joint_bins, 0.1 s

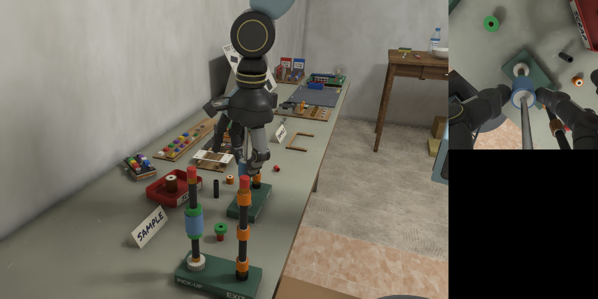R joints -35 28 -7 125 3 26 57, 524 254 146, 4 -1 -100, 86 -50 4, 30, tips 0 -28 176, 30 95 176, 0 25 177, -30 95 176. Torso joints 528. Camera 180 830 499, 51 -74 -43, -82 -57 0

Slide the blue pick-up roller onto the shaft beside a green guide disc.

128 128 128 128 128 128 128 70 128 127 128 128 138 122 128 130 128 128 137 123 128
